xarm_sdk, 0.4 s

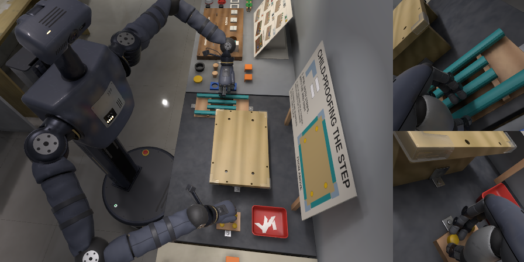R 581 -122 29, 0 0 -100, 70 72 0, 10, tips 15 32 125, 23 58 125, 6 57 125, -10 43 57, -21 42 52. L 383 437 56, 0 -1 -100, -28 96 -1, 25, tips 15 -27 124, 23 -66 125, 6 -67 125, -10 -41 66, -22 -39 59. Base. Camera 646 -363 1035, -26 47 -85, 92 38 -7
right.set_servo_cartesian([581.1, -121.7, 28.8, -179.9, -0.1, 135.8])
right.set_gripper_position(91)
right.move_thumb(15.2, 32.3, 124.6)
right.move_index(23.2, 58.1, 124.6)
right.move_middle(5.8, 57.1, 124.9)
right.move_ring(-10.4, 42.6, 56.9)
right.move_little(-21.5, 41.6, 51.8)
left.set_servo_cartesian([382.6, 436.6, 56.3, -179.5, 0.1, -163.8])
left.set_gripper_position(219)
left.move_thumb(14.8, -26.8, 124.4)
left.move_index(23.4, -66.2, 125.0)
left.move_middle(6.3, -66.9, 125.0)
left.move_ring(-10.0, -40.5, 66.1)
left.move_little(-21.7, -39.2, 59.5)
base.move(0.0, 0.0, 0.0)

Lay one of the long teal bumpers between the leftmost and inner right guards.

right.set_servo_cartesian([581.5, -122.8, 23.2, -179.9, 0.0, 135.8])
right.set_gripper_position(2)
right.move_thumb(14.3, 45.6, 120.3)
right.move_index(22.8, 53.5, 123.1)
right.move_middle(5.9, 51.0, 121.9)
right.move_ring(-10.4, 42.6, 56.0)
right.move_little(-21.1, 40.7, 51.9)
left.set_servo_cartesian([384.6, 435.3, 55.6, -179.7, 0.3, -164.2])
left.set_gripper_position(217)
left.move_thumb(14.6, -26.9, 124.7)
left.move_index(23.4, -66.3, 125.0)
left.move_middle(5.6, -67.1, 125.3)
left.move_ring(-10.1, -40.8, 66.2)
left.move_little(-21.3, -38.5, 59.5)
